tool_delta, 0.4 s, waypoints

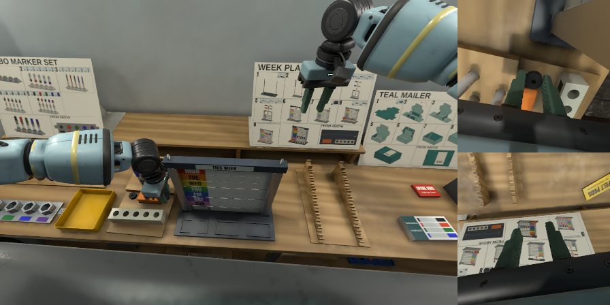R 235 307 447, 0 100 0, -100 0 -8, 36. L -217 577 321, 0 100 0, -8 0 -100, 25. Base. Head 4 48. Camera 628, 0 74 67, 100 0 0

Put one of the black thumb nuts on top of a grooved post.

R500500500 L500499355500500500475 B500500500
